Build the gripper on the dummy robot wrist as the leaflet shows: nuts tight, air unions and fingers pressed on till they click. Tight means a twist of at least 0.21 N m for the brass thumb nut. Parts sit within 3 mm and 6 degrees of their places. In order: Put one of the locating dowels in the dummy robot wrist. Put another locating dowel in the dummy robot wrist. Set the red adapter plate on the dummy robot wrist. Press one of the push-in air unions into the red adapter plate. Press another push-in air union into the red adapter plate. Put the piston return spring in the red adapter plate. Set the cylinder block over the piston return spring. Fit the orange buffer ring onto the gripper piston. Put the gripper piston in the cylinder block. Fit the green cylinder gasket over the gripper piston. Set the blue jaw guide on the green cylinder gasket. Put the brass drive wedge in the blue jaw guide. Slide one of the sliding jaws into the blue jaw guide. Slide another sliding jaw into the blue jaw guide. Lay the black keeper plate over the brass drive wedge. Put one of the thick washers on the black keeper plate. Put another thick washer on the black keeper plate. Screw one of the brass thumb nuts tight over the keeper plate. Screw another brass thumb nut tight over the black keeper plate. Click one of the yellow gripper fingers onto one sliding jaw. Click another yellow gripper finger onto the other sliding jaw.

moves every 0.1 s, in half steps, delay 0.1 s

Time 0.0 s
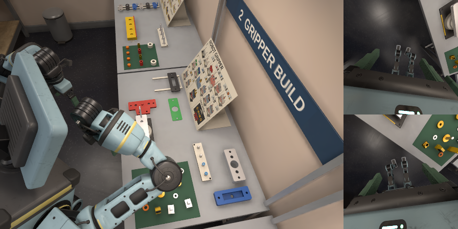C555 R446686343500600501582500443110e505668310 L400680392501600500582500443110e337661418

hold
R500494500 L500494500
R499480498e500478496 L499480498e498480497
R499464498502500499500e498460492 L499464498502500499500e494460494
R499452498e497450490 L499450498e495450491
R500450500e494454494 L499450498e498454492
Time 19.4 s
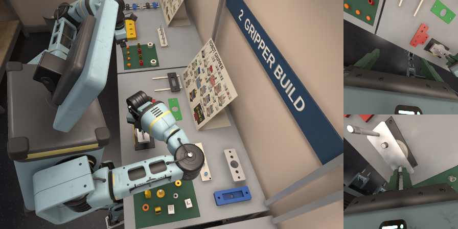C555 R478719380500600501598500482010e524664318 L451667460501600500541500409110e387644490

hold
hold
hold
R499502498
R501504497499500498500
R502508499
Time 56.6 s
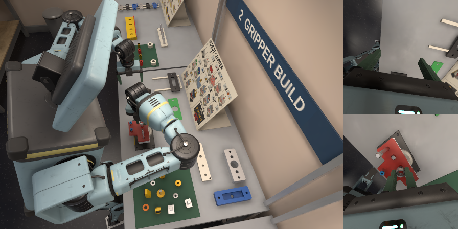C555 R476717389501600500598500482023e520662326 L457712452501600500599499517102e391653491

hold
R500502500
hold
hold
R499504498
R499506498501500502500
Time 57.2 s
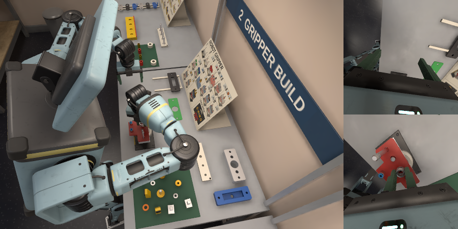C555 R476719389501600501598499482023e520664326 L457712452501600500599499517102e391653491

R499508498
R499510498e501498497
R500510500
R500508500
R500510500
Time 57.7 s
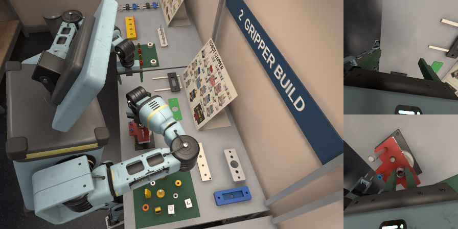C555 R476722389500600501598500482023e520664326 L457712452501600500599499517102e391653491

R500508500
hold
hold
R500504500500500500515
R500504500500500500509
R500502500
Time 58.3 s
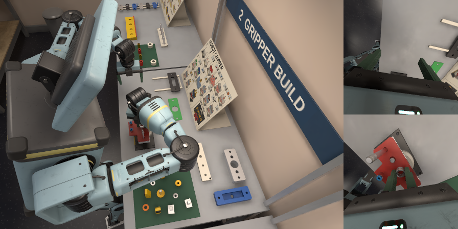C555 R476723389500600501598500482027e520665326 L457712452501600500599499517102e391653491

hold
hold
hold
R500482500
R500460500
R502436499
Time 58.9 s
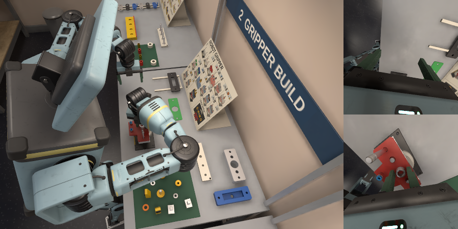C555 R476721389500600501598500482032e520664326 L457712452501600500599499517102e391653491

R506420499498504501500
R531414489497522499500
R560422479497542499538
R582452470500558500500
R596484462500570500500
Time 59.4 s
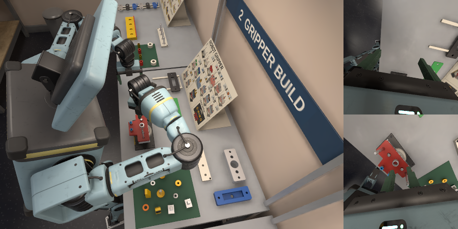C555 R482701386500600500594500466039e522653321 L457712452501600500599499517102e391653491

R601504459500574500500
R602512461500574500500
R602522461499574498500
R602528461499574498500e507508440
R602532461500574500500e504510444
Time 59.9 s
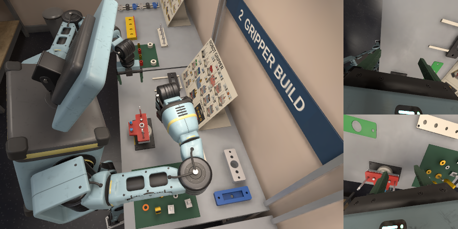C555 R509701376500600500552500414070e527654301 L457712452501600500599499517102e391653491

R602534461500574500500e502514452
R602536461499574498500
R602538461501574497500
R601536459501574497500
R601536459499574498500
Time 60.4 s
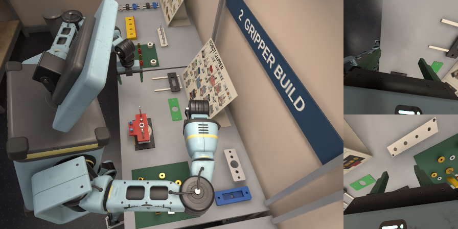C555 R537711365500600500483500401070e527658289 L457712452501600500599499517102e391653491

R601536459499574498500
R602536461501574497500
R602536461501574497500
R600536462501572497500
R595534465501568497500
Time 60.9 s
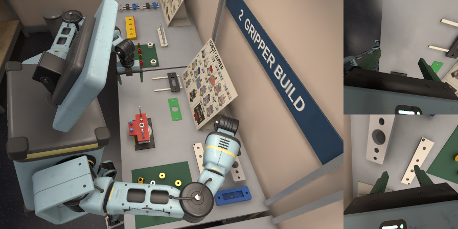C555 R565721354500600500423500436070e527663287 L457712452501600500599499517102e391653491

R588532469499564498500
R567528477499548498500
R543524486501530497500
R520512495501514497500
R506502499
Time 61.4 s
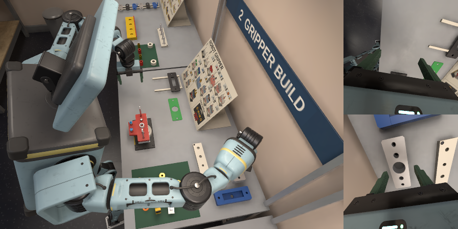C555 R586729346500600500402500483070e527668296 L457712452501600500599499517102e391653491

R501500502500500500500
hold
hold
hold
hold
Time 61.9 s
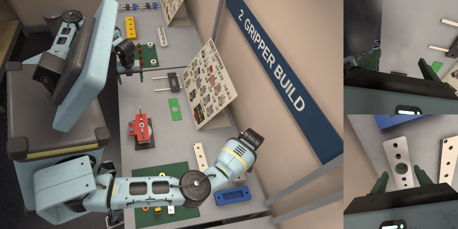C555 R586730346500600500401500485070e527668297 L457712452501600500599499517102e391653491

R497516499
R497532499503500501500
R498538501
R500532500
R498520501
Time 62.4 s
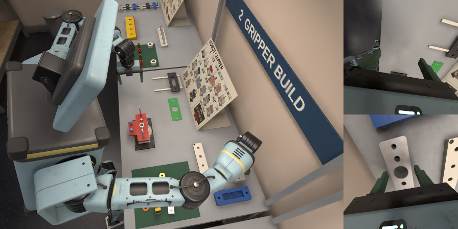C555 R586736346500600502401500485070e526671297 L457712452501600500599499517102e391654491

hold
hold
R500500500500500500460
R500500500500500500460
R500500500500500500460
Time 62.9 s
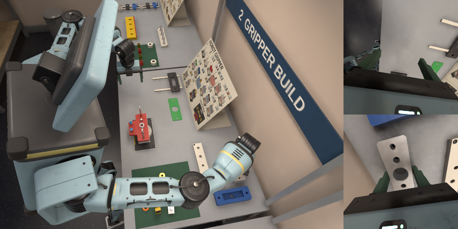C555 R586737346500600502401500485056e526672298 L457712452501600500599499517102e391653491

R500500500500500500490
R500496500500500500490
R500482500500500500490
R500464500
R501446502
R499442503
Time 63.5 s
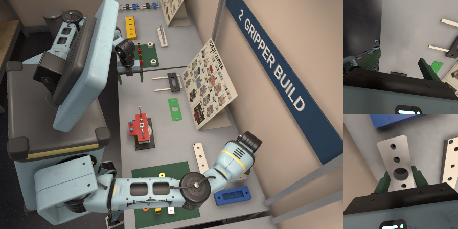C555 R586733346500600502401500485056e527670297 L458712452501600500599499517102e391654491

R501458502
hold
hold
hold
R472486512
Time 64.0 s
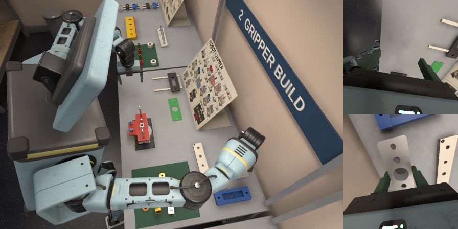C555 R586727346500600502401500485056e527667296 L457712452501600500599499517102e391653491

R443474522
R417464533e501478458
R400460538e500474465
R388454543
R386454544
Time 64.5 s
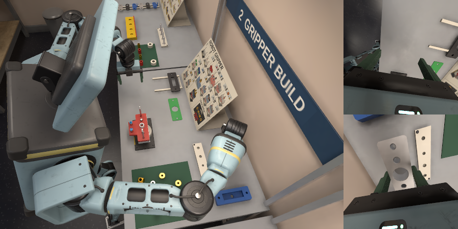C555 R567719354501600501401501484056e527663288 L457712452501600500599499517102e391653491

R386452546
R385452545
R386452546
R386452546
R386452546e501472541
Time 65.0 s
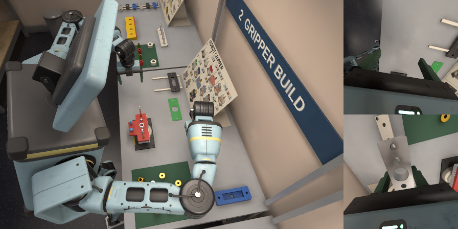C555 R536708366501600501401501484056e527658288 L457712452501600500599499517102e391653491

R386452546e499470549
R385454545e496474560
R383458546e493472567
R381470547498498501500e489476576
R382478548e483478582
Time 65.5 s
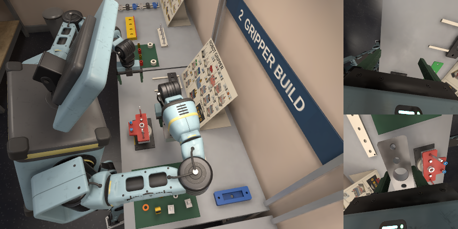C555 R505697378501600501401501484056e526651302 L457712452501600500599499517102e391654491

R386488546e478482585
R394498541e475488580
R416508531e479498563
R445510521e485502541
R474512511e493508520
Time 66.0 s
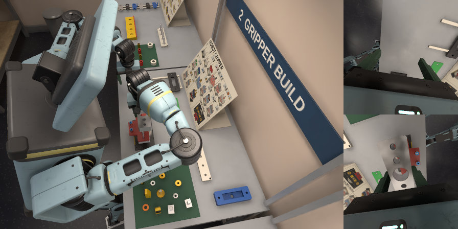C555 R478697388501600500401501484056e521647323 L457712452501600500599499517102e391653491

R491508505e499504505
Re502504499
R500498500
hold
hold
R499498498502500499500
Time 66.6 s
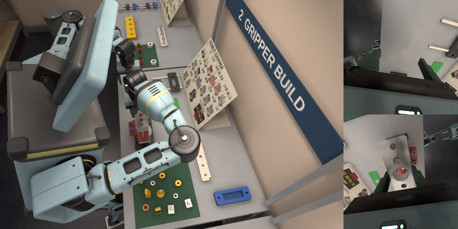C555 R476699389500600500401500484056e520649326 L457712452501600500599499517102e391653491

R498502497
R498504497
R499504498501498502500
R500508500
R500514500500500500500
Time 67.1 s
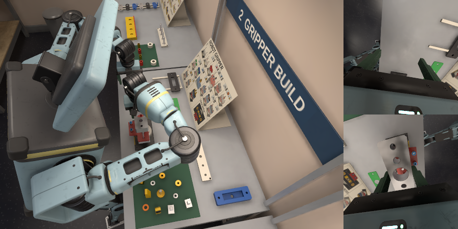C555 R476700389500600501401500483056e520650326 L457712452501600500599499517102e391653491

R499524498
R499534498
R499544498
R499548498
R499544498
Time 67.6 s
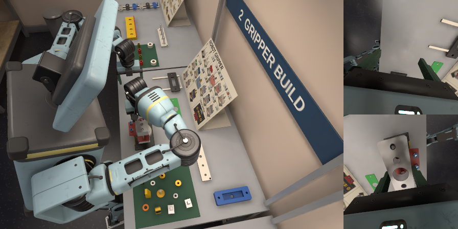C555 R476709389500600501401501483056e521655326 L457712452501600500599499517102e391653491

R499538498
R499530498
R499518498
R499506498
hold
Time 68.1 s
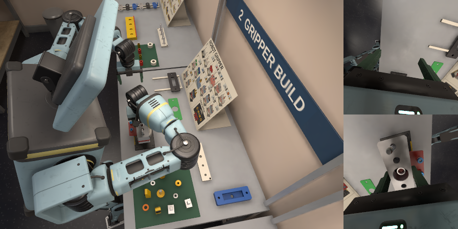C555 R476719389500600501401501483056e521660326 L457712452501600500599499517102e391654491

R499498498
hold
R499502498500500500514
R499502498500500500508
hold
hold
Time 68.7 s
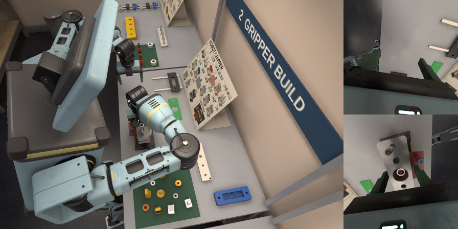C555 R476720389500600501401500483070e521661326 L457712452501600500599499517102e391653491

hold
hold
R500480500e500480500
R500458500
R500438500
R506428494
